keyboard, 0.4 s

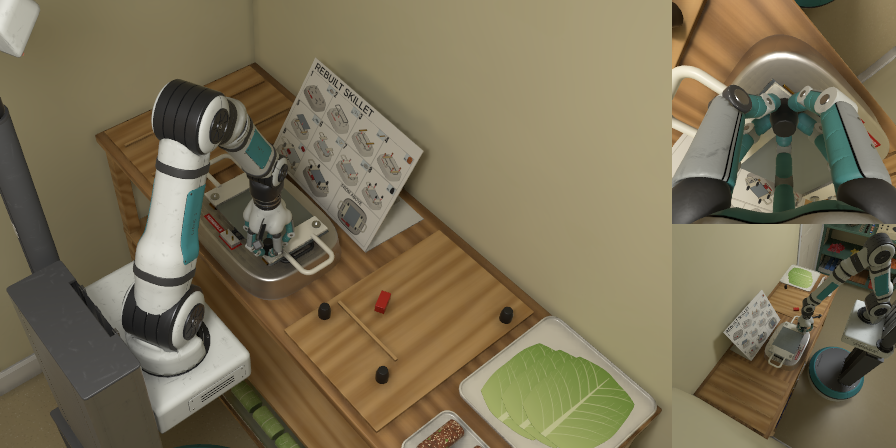R -101 1434 1187, -1 100 0, -46 0 89, 23, tips 0 -20 146, 19 -6 146, 12 16 146, -12 16 146, -19 -6 146. Base. Camera 1556, 3 75 66, 100 -4 0

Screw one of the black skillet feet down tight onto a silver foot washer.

> e45 x15
